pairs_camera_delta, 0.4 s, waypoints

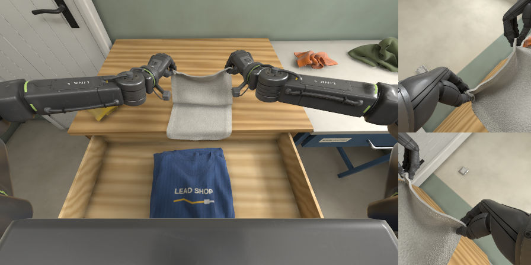R 105 -231 550, -24 -11 96, -27 -95 -18, 0, tips 14 31 105, 19 42 106, 2 39 106, -11 38 102, -24 39 92. L -95 -221 550, 24 -11 97, -27 95 18, 0, tips 12 -34 104, 18 -47 107, 4 -40 104, -11 -39 103, -23 -40 92. Base. Head 0 57. Camera 637, 0 -54 -84

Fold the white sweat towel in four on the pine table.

R: position x=+0 y=-61 z=+32 rotation rx=+0.2 ry=+0.0 rz=+0.1 grip=+1 thumb thumb_x=+1 thumb_y=+16 thumb_z=-5 index index_x=-2 index_y=-9 index_z=-4 middle middle_x=+1 middle_y=-4 middle_z=-2 ring ring_x=+0 ring_y=+1 ring_z=+0 little little_x=+0 little_y=+1 little_z=+0 | L: position x=+0 y=-55 z=+26 rotation rx=+0.2 ry=+0.0 rz=-0.1 thumb thumb_x=+2 thumb_y=-12 thumb_z=-5 index index_x=+0 index_y=+11 index_z=-4 middle middle_x=+0 middle_y=+1 middle_z=-1 ring ring_x=+0 ring_y=-1 ring_z=+0 | base forward=+0 left=+0 turn_left=+0.0
